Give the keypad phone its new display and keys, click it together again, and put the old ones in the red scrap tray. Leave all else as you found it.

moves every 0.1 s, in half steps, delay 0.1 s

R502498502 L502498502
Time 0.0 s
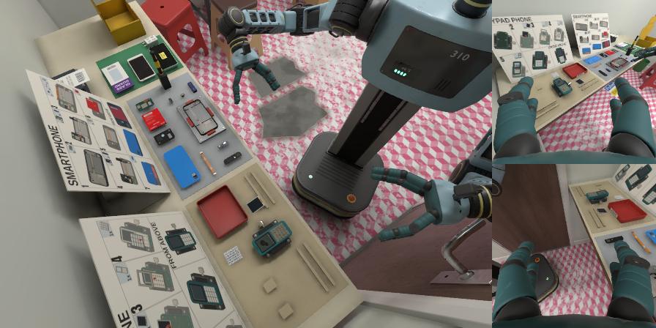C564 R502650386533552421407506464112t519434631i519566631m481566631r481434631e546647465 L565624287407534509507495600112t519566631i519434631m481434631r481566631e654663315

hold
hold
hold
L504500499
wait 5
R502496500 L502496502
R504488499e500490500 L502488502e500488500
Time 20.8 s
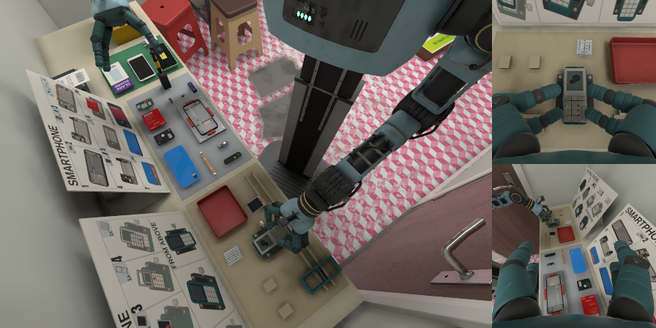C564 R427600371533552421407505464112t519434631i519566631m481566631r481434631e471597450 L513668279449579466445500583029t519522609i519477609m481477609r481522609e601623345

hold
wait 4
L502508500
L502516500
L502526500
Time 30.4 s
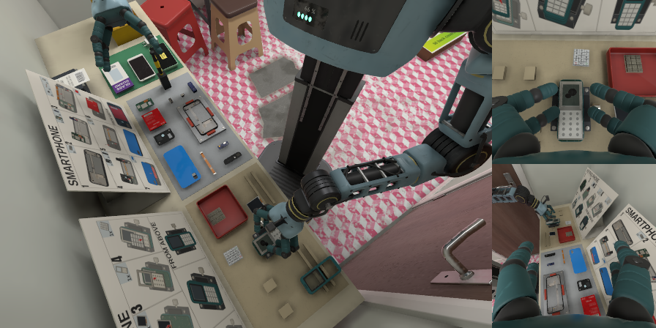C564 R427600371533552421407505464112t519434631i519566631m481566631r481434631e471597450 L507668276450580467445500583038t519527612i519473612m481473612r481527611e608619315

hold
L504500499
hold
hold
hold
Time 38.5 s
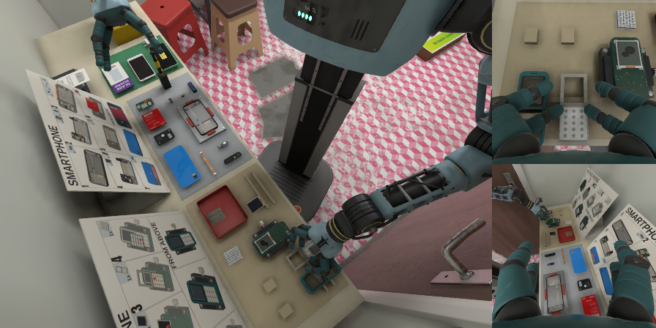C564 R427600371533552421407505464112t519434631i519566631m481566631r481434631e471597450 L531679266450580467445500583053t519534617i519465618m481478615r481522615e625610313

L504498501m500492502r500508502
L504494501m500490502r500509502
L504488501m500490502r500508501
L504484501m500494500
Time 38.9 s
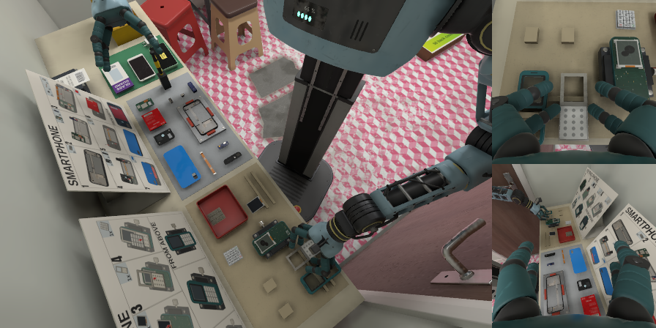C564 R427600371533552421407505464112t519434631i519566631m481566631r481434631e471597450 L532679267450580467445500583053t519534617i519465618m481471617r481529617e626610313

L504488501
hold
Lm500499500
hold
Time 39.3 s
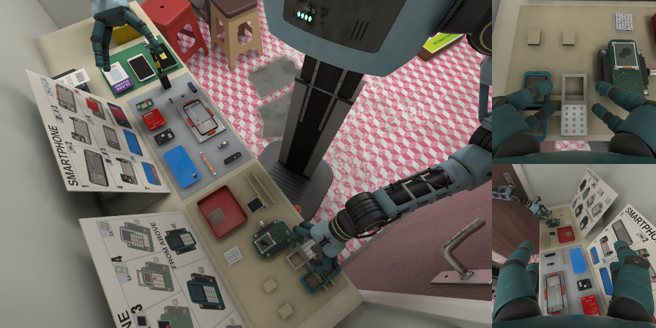C564 R427600371533552421407505464112t519434631i519566631m481566631r481434631e471597450 L532677267450580467445500583053t519534617i519465618m481466617r481534618e627609313

hold
L500484502t500489492i500511492m500511492r500490492
L496470503r500490491
L477456506t500491493i500510492r500491492
L451452509498500502500t500499499i500503498m500503498r500496498
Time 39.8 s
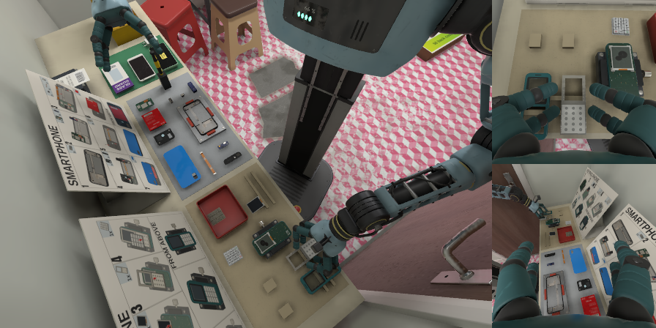C564 R427600371533552421407505464112t519434631i519566631m481566631r481434631e471597450 L532674267450580467445500583035t519525610i519474612m481474611r481526611e627609313

L419462515t500493496i500512493m500512493r500488493
L398478519t500497499i500504498m500502499r500497499e421542500
L388492523498500502500t500499500i500499500r500501500e407544503
L392496522t500503502m500496502e405538505
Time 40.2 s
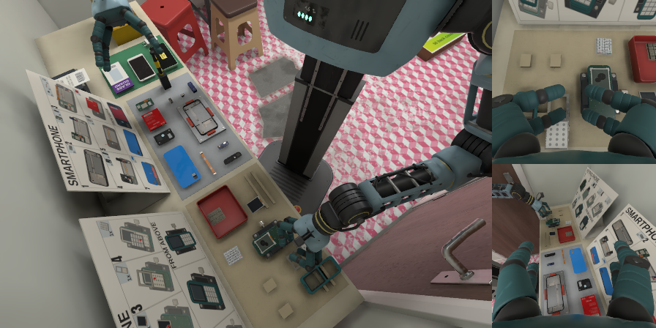C564 R427600371533552421407505464112t519434631i519566631m481566631r481434631e471597450 L518668269449579466445500583022t519520608i519482607m481481608r481519607e620613313

L414496518499500504500t500502501e424528506
L439496513e446516506
L467496508e468508504
L485498505e484504503
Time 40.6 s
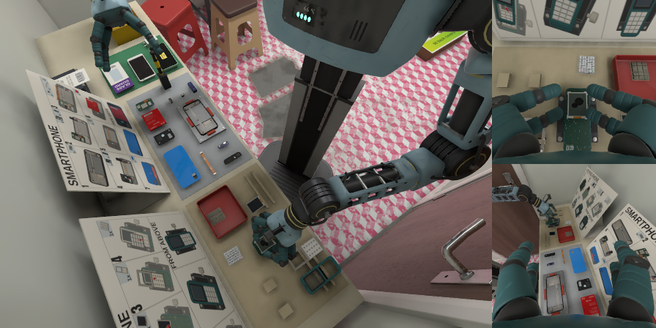C564 R427600371533552421407506464112t519434631i519566631m481566631r481434631e471597450 L504668272448578466445500583029t519523609i519477609m481478609r481523609e606619313

Le494502501
hold
hold
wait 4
L502508500
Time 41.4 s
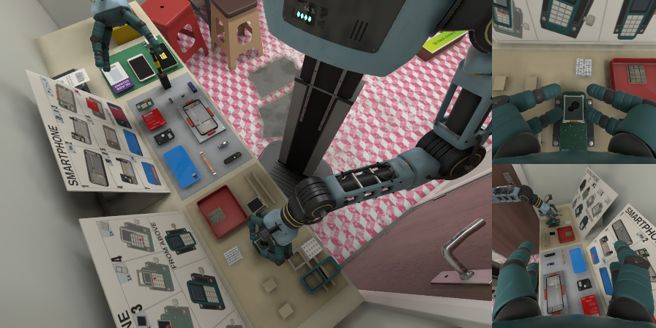C564 R427600371533552421407506464112t519434631i519566631m481566631r481434631e471597450 L503668272448578466445500583029t519523609i519477609m481478609r481523609e604619314

L502520500
L502530502
L502536502
L504532501
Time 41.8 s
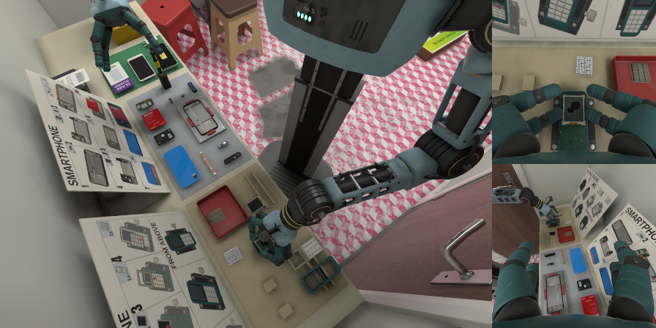C564 R427600371533552421407506464112t519434631i519566631m481566631r481434631e471597450 L502671272448578466445500583029t519523609i519477609m481478609r481523609e604620314

L504524499
hold
L502506500
hold
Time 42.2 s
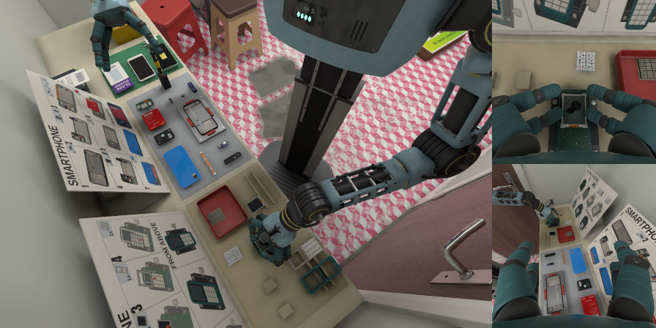C564 R427600371533552421407506464112t519434631i519566631m481566631r481434631e471597450 L503675272448578466445500583029t519523609i519477609m481478609r481523609e603620315

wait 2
Lt500495500i500505500m500505500r500495500
hold
Lt500495500i500505500m500505500r500495500
Lt500499499i500502499m500502499r500498499
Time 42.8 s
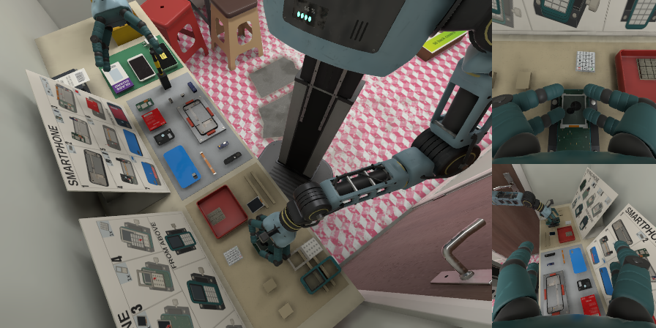C564 R427600371533552421407506464112t519434631i519566631m481566631r481434631e471597450 L503675272448578466445500583021t519518609i519481609m481480609r481520609e603620315

Lt500499498i500503498m500504497r500496497
Lm500505497r500495497
L502498500t500499499
L502494502
L502484502498498500500
L500468502
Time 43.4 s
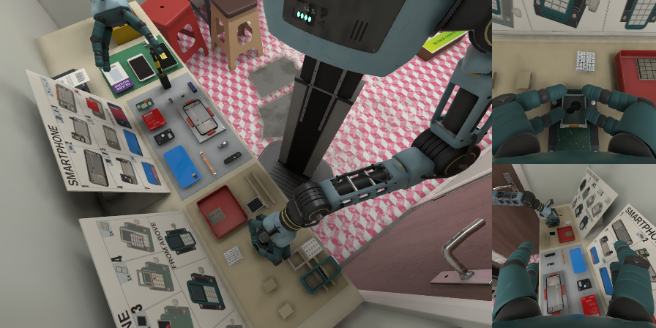C564 R427600371533552421407506464112t519434631i519566631m481566631r481434631e471597450 L503675272448578466445500583016t519517607i519484607m481480609r481520609e603620315

L485462517e492500499
L461462542500500500500e471506509
L435472569e447514524
L420484586e430518537
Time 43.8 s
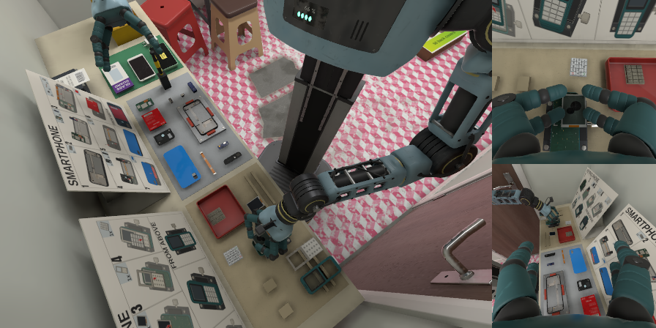C564 R427600371533552421407505464112t519434631i519566631m481566631r481434631e471597450 L499669276448578465444500583016t519517607i519484607m481480609r481520609e602620316

L411494594e421516545
L408498596e415510548
L419508588e423504545
L436526571e435500536
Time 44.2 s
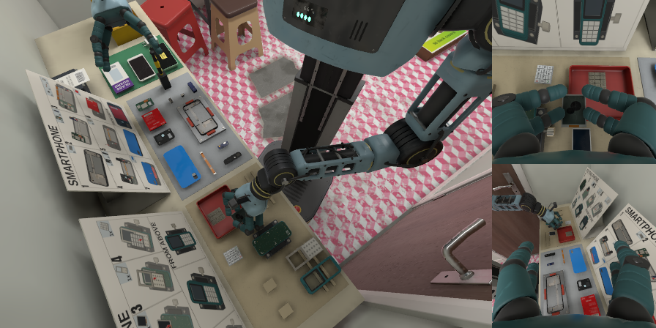C564 R427600371533552421407506464112t519434631i519566631m481566631r481434631e471597450 L483669291448578465444500583016t519517607i519484607m481480609r481520609e589623322

L458546548e454498527
L480560526e470498516
L494558511e483498509
L502544502e492500503
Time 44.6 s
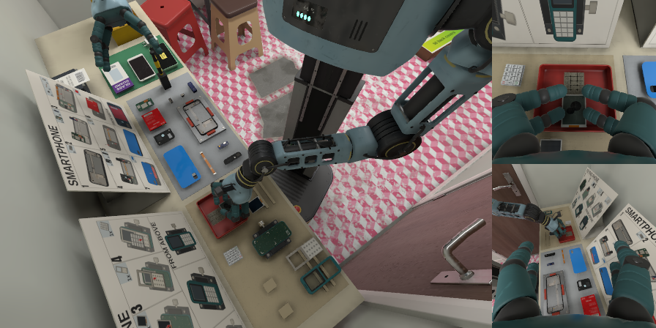C564 R427600371533552421407505464112t519434631i519566631m481566631r481434631e471597450 L476676299449578465444501583016t519517607i519484607m481480609r481520609e580623327

L504526499e494500501
L504514499e498500500
Le498500500
hold
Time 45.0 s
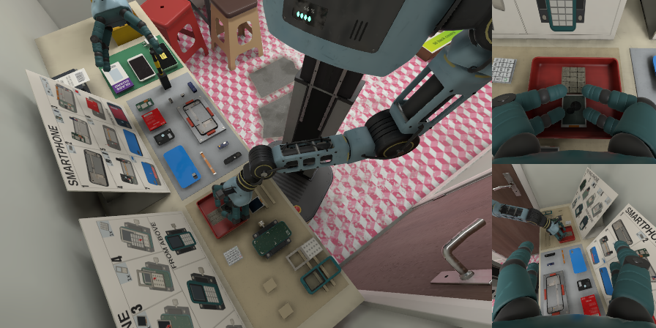C564 R427600371533552421407506464112t519434631i519566631m481566631r481434631e471597450 L476681298448578465444500583016t519517607i519484607m481480609r481520609e579623328

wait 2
Lt500501500i500499500m500504498r500496498
Lt500505502i500495502m500499500r500501500
Lt500509504i500490504m500494502r500506502
Lt500510504i500489504m500492503r500507503
Li500492503m500492503r500508503
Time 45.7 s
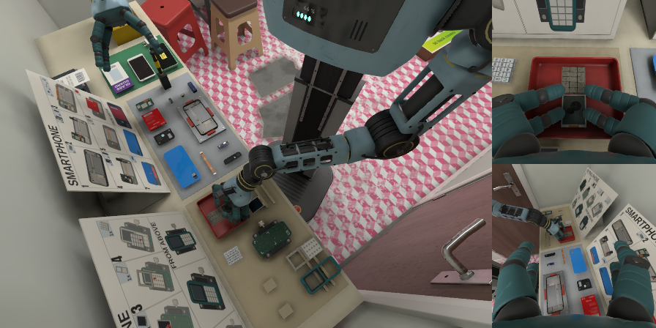C564 R427600371533552421407505464112t519434631i519566631m481566631r481434631e471597450 L476681299448578465444500583025t519521609i519480609m481479609r481521609e579623328

Lt500503501m500493503r500508503
Lm500493503r500507503
hold
L502502500r500505502
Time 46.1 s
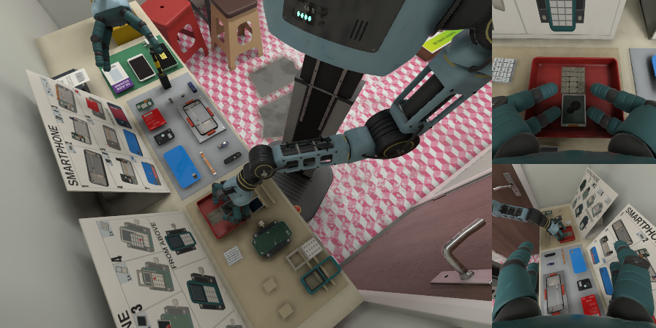C564 R427600371533552421407505464112t519434631i519566631m481566631r481434631e471597450 L476681299448578465444500583039t519527612i519473612m481473611r481527611e579623328

L502500500m500495502r500505502
L502494500r500505502
L502488500
L502484500
L502488500m500500499r500500499
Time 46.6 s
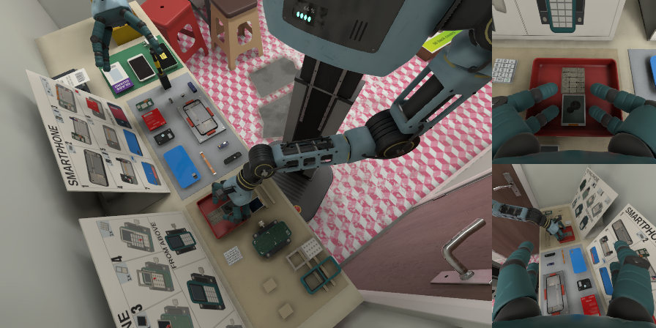C564 R427600371533552421407506464112t519434631i519566631m481566631r481434631e471597450 L476679299448578465444500583039t519527612i519473612m481471613r481529613e579623328

Lm500501499r500499499
Lm500502499r500498499
Lm500501499r500499499
hold
L502496500t500497497i500503497m500503497r500497497
L502486500t500497498i500503498
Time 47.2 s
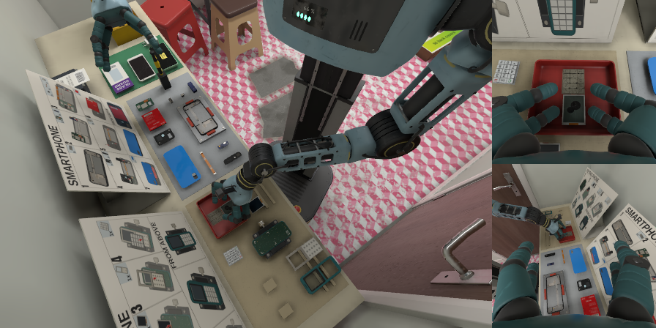C564 R427600371533552421407506464112t519434631i519566631m481566631r481434631e471597450 L476678299448578465444500583039t519527612i519473612m481473612r481527612e580623328

L504474501t500497498i500503498m500503498r500497498
L513454502502498498500t500499500i500501500m500501500r500499500
L529440501503498495500t500498499i500504499m500504499r500496499e523502492
L559450501510500486500i500502499m500502499r500498499
